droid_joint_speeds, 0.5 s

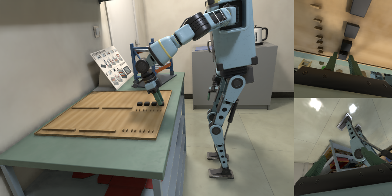R joints -16 8 28 52 64 -60 61, 27 -334 513, 17 52 -83, -77 60 22, 110. L joints 94 62 -121 63 -75 79 -3, 377 577 878, -34 0 -94, 0 -100 1, 35. Torso joints 514. Base. Camera 196 1519 1271, 24 -90 -36, -97 -22 -10

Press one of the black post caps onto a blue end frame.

[0.00, 0.00, 0.00, 0.00, 0.00, 0.00, 0.00, 0.00, -0.03, 0.00, 0.00, -0.01, 0.01, -0.02, 0.01, 1.00, 0.000, 0.000, 0.000, 0.000]
